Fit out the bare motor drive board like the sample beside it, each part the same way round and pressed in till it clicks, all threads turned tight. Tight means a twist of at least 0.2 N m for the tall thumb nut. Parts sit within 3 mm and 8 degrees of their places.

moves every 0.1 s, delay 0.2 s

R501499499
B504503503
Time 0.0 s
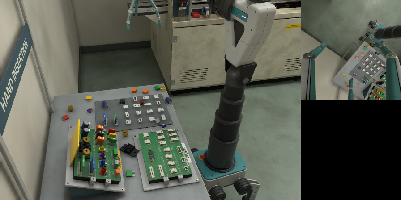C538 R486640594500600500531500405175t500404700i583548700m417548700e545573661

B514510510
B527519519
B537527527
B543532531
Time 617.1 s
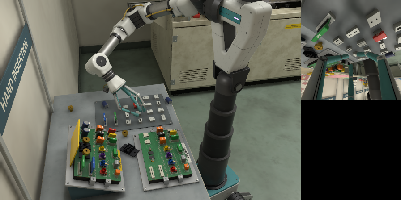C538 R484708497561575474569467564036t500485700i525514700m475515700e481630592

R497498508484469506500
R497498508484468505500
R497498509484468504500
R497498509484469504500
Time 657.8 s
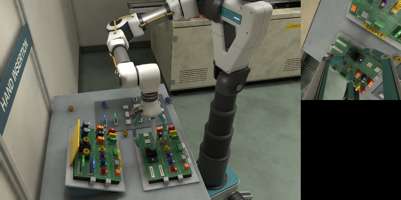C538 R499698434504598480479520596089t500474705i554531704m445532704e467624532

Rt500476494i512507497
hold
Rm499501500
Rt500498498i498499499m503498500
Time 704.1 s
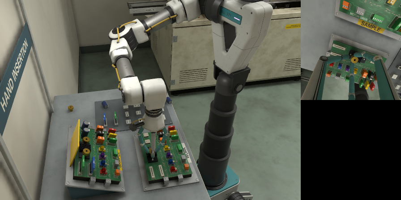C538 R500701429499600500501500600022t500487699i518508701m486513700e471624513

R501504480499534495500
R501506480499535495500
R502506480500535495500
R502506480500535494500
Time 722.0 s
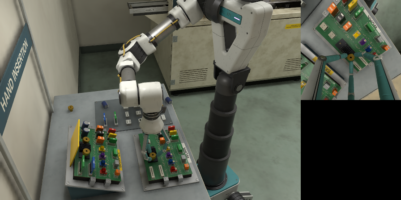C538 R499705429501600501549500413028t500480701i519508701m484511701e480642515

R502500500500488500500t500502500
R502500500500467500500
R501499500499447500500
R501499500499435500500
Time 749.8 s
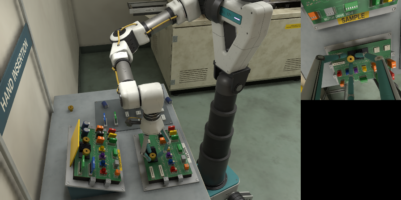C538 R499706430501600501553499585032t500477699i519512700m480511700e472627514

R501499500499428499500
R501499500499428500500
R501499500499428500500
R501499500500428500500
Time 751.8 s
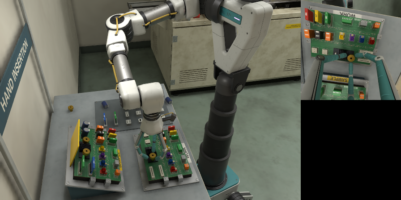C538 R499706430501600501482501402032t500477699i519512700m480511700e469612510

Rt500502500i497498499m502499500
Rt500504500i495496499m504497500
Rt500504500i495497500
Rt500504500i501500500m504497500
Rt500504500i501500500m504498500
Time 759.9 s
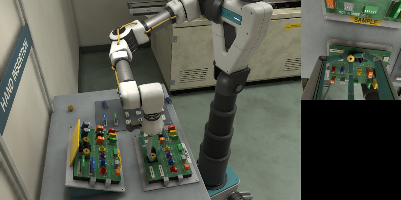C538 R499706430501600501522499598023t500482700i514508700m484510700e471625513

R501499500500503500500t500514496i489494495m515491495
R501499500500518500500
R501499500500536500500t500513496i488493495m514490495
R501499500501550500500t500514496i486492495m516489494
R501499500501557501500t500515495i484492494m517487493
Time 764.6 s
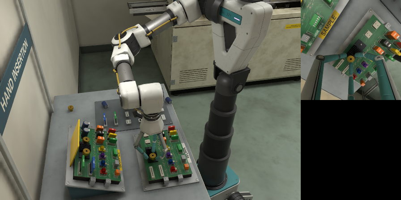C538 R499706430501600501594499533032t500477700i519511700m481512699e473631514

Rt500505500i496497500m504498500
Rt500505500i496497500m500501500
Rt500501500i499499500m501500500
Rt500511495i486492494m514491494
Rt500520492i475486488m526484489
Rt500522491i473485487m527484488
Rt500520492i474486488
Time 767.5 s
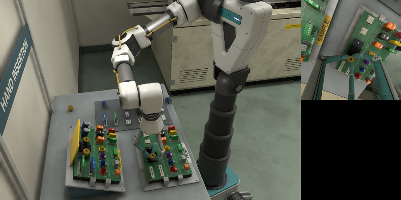C538 R499707430501600501599499512018t500486698i513505699m487511699e474632515

Ri461488481m532471481
hold
Rm531470481
hold
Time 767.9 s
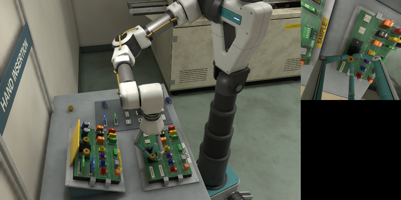C538 R499706430501600501600499507018t500486698i513505699m486511699e474633514

R502498499500503500500i460488481
R502498499500506500500
R502498499500509500500
R502498499500511500500
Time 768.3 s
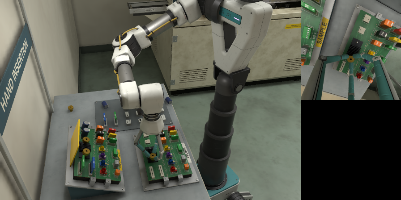C538 R499706430501600501600499506018t500486698i513506699m486510699e474633514

R502498499500511500500i460489481m531469481
R501498499500511500500
hold
hold
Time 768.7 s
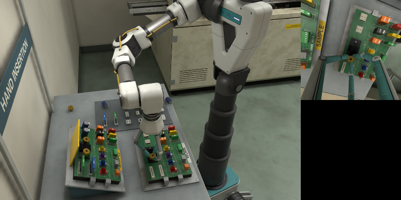C538 R499706430501600501600499496018t500486698i513506699m486510699e475633515

Rt500527489i460490481m531468480
hold
hold
R501498498500501501500
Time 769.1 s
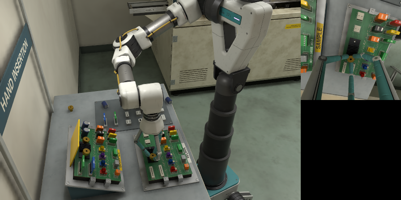C538 R499707430502600501599499490018t500486698i512506699m485510699e475634515

R501498498500503501500i460491481
R501498498500506501500
R501498498500508500500
R501498498500510500500
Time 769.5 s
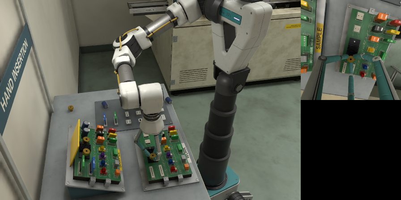C538 R499707430501600501599499489018t500486698i512507699m485509699e475634515

R501498498500510500500
hold
hold
hold
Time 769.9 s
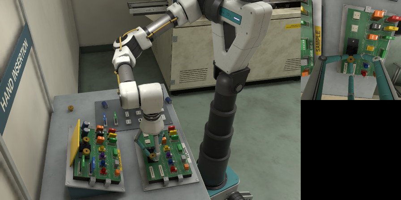C538 R499707430501600501598499480018t500486698i512507699m485509699e475634515

hold
hold
R501498498500503500500i461491482m531468480
R501498498500505501500
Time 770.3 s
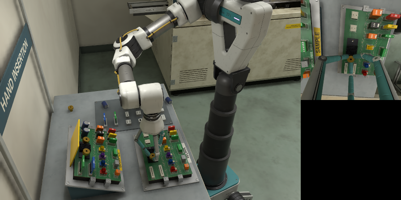C538 R499707430501600501597499477018t500486698i512507699m485509699e475635515

R501498498500507501500
R501498498500508501500
hold
R501498498500504500500
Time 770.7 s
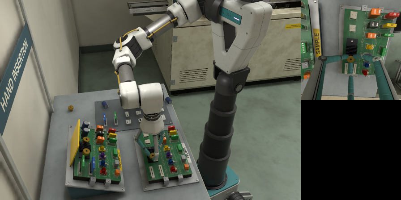C538 R499707430501600501597499475018t500486698i512507699m484509699e475635515

hold
hold
hold
R501498498500503500500
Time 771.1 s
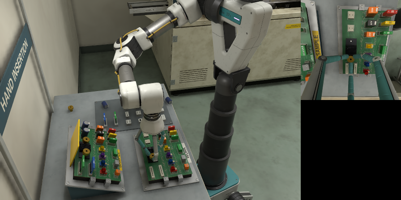C538 R499706430501600501595499469018t500486698i512507699m485509699e475635515

R501498498500506500500
R501498498500508500500
R501498498500508501500e502505502
R501498498500506501500
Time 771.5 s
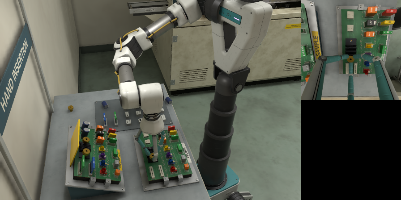C538 R499706430502600501594499467018t500485698i512507699m484509699e476635515

hold
hold
Rt500527490i462492483m532468479
hold
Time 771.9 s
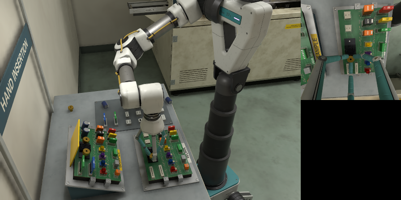C538 R500707430501600501592499461018t500485698i512507699m485509699e476637515

hold
hold
R500498498500503500500
R500498498500506500500
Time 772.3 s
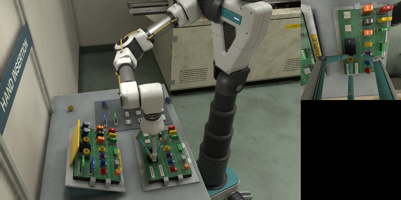C538 R500706430501600501592499461018t500485699i512507699m485509699e476637515

R500498498500508500500
R500498498500508500500
hold
Rt500525489i466478481m528500490
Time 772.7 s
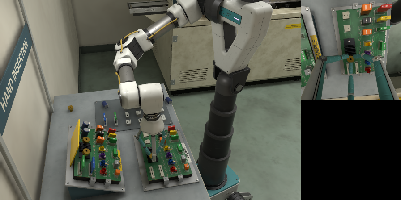C538 R500706430502600501590499457018t500485698i512507699m485509699e476637515

R502498493499502501500
Ri470477482
Ri468481482
hold
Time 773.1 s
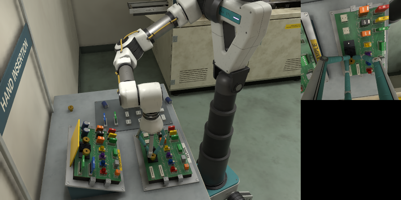C538 R499707432502600502588500453009t500492697i509507698m493489692e476637515

R502499498500500500500
hold
hold
hold
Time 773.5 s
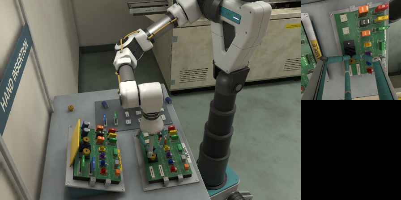C538 R499707432501600502588500452009t500492697i509507698m493489692e477637515

Rt500523490i468480482m529499489
R501500495t500522491
Rt500519493i468479482
Rt500518492i472486484m525492488
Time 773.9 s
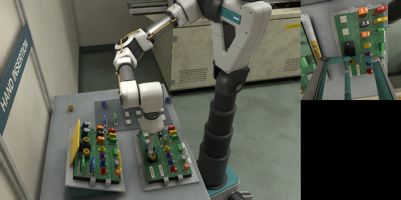C538 R499706433501600503588500452000t500497694i504501696m493490693e476637516

Rt500512495i478490489m520495492
Rt500496500i496500497m503504500
Rt500482504i513511503m488513505
Rt500478504i518515504m484516506
Rt500479505i518516505
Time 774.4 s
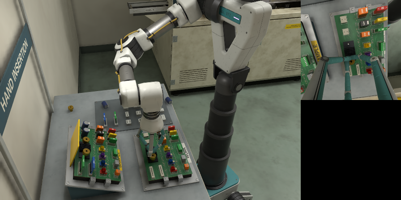C538 R499706432501600503588500452003t500495694i505500695m492489693e476637515

Rt500493502m486518507
Ri501500500m489517505
Rt500502500i497497500m501512502
Rm505504500
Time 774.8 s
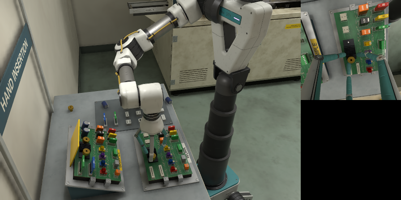C538 R499707431501600502588500452039t500474699i524516700m477504699e476637515

Ri498498500m506500499
Rt500501500m503497499
R501499500500499500500
R502498498499483500500t500502500i499499499m501498499
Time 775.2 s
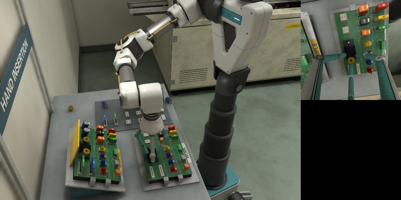C538 R499707431501600502588500452036t500476699i521513700m479513700e476637516

R502498495499461500500t500501500m502498499
R502497495498441500500
R502498496499432499500
R501498498499444499500
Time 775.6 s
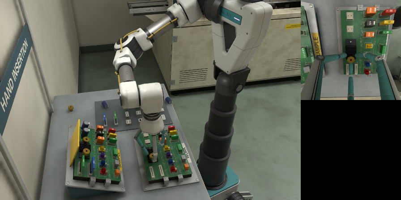C538 R499707431501600501596499474033t500477699i520512699m480511699e476636516

R501499499500465500500
R502499499500484500500
hold
R502499499500498500500
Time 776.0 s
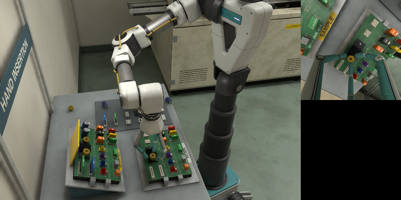C538 R499706430501600501596499530032t500477699i519511699m481511699e474632514

R501499500
hold
hold
hold
hold
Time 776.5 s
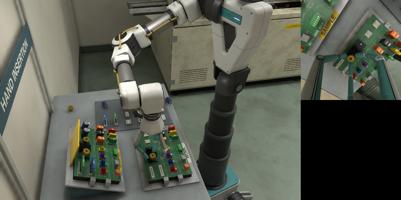C538 R499706430501600501595499533032t500477699i519511699m481511699e474631514

hold
R501500500
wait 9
Rt500505500i497498500m504498500
hold
Rt500505500i497498500m504498500
Rt500505500i497498500m501500500
Rt500505500i497498500
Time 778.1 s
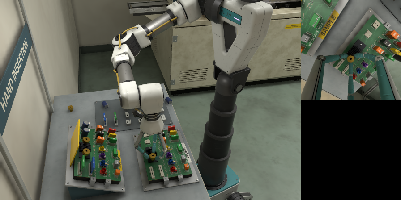C538 R499706430501600501595499532026t500481699i517510699m483510699e474631514

Rt500499500i497498501
Rt500499500i496498501
Rt500508497i493496497m508495497
Rt500520493i479488490m522487491
R501499499t500524491i474485487m527484488
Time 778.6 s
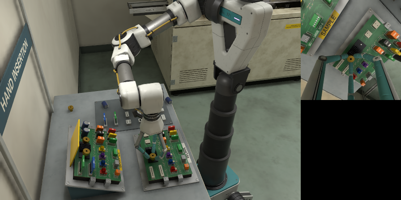C538 R499706430501600501595499532023t500483700i514508700m483510700e474631514

Rt500522492
Rm527484488
Rt500522492i474485488m528484488
Ri473484487m528483487
Rt500523491m529483486
Rt500524491i472484486
Ri471483486m530482486
Rt500525490i470483485m531482485
R502498500500504500500i469482484m532481484
R502498500500507500500t500526490m533481484
R502498500500511500500i468482483
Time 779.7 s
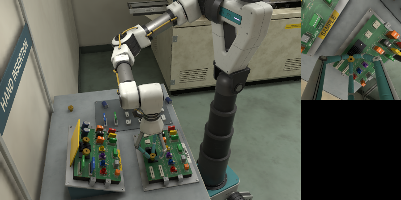C538 R499706430501600501595499532018t500486699i513508699m485509699e474631514

R502498500500512500500t500527489i467482483m534480483
R502499500500513500500t500529488i464481481m535478481
R502499500500512500500i463482481m534477481
R502498500500512501500i462483481m533476482
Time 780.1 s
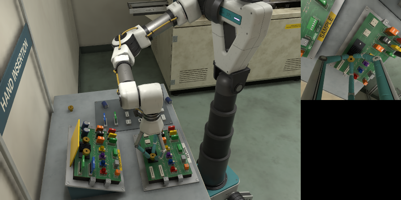C538 R499706430501600501597499523018t500486698i514507699m487510699e474632515

R502498500501512501500i462484481m532475482
R502498500500510500500
R502498499500506500500t500527490i465488484m530475484
Rt500521493i472494489m521478489
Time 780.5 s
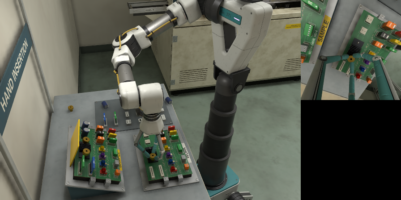C538 R499707430501600501599499510018t500486698i514505699m488512699e474633515

Rt500522492i470493488m523476488
Rt500525490i466491485m526474484
Rt500528489i463489483m530471482
Rt501529488i461489482m531470481
R502499499500501500500
